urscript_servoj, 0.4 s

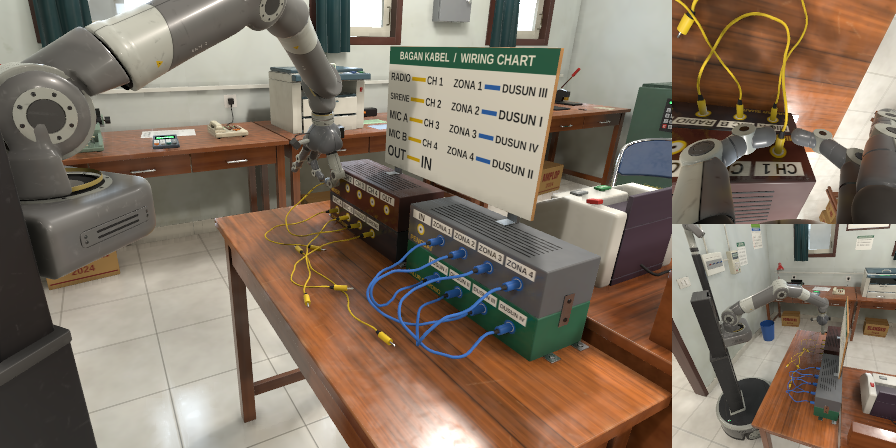R joints 26 59 31 70 -45 58 -65, 781 -95 128, 16 5 -99, 54 83 13, 18, tips 0 -22 157, 30 119 162, 0 19 160, -30 125 157. Torso joints 784. Base. Camera -349 -600 494, 86 36 -37, 39 -92 0
servoj([0.4570, 1.0376, 0.5356, 1.2174, -0.7770, 1.0067, -1.1366])
rq_move(225)
set_thumb([0.000, -0.022, 0.157])
set_index([0.030, 0.119, 0.162])
set_middle([0.000, 0.019, 0.160])
set_ring([-0.030, 0.125, 0.157])
set_torso([0.784])
set_base([0.000, 0.000, 0.0000])

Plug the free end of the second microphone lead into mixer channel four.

servoj([0.4657, 0.8520, 0.4906, 1.4865, -0.7256, 0.8879, -0.8287])
rq_move(229)
set_thumb([0.000, -0.021, 0.158])
set_index([0.030, 0.124, 0.157])
set_middle([0.000, 0.018, 0.160])
set_base([0.000, 0.000, -0.0004])
